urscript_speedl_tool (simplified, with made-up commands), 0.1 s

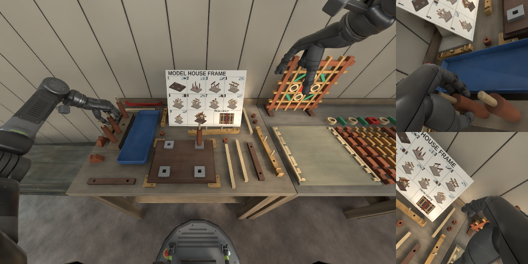R 271 186 365, 0 100 0, -17 0 98, 96, tips 15 -12 123, 23 106 124, 6 106 125, -10 40 66, -21 39 60. L -422 454 466, 0 100 0, -85 0 -52, 21, tips 15 -28 124, 24 -64 125, 6 -62 126, -10 -41 66, -21 -39 59. Base. Head 0 45. Camera 1348, 0 75 66, 100 0 0

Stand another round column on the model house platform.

right: speedl(in_tool([0.000, 0.000, 0.000, 0.00, 0.00, 0.00]), a=5)
right: rq_move(0)
right: set_thumb([0.000, 0.000, 0.000])
right: set_index([0.000, 0.000, 0.000])
right: set_middle([0.000, 0.000, 0.000])
right: set_ring([0.000, 0.000, 0.000])
right: set_little([0.000, 0.000, 0.000])
left: speedl(in_tool([0.000, 0.000, 0.000, 0.00, 0.00, 0.00]), a=5)
left: rq_move(206)
left: set_thumb([0.000, 0.000, 0.000])
left: set_index([0.000, 0.014, 0.000])
left: set_middle([0.000, 0.000, 0.000])
left: set_ring([0.000, 0.000, 0.000])
left: set_little([0.000, 0.000, 0.000])
set_base([0.000, 0.000, 0.00])
set_head([0.00, 0.00])
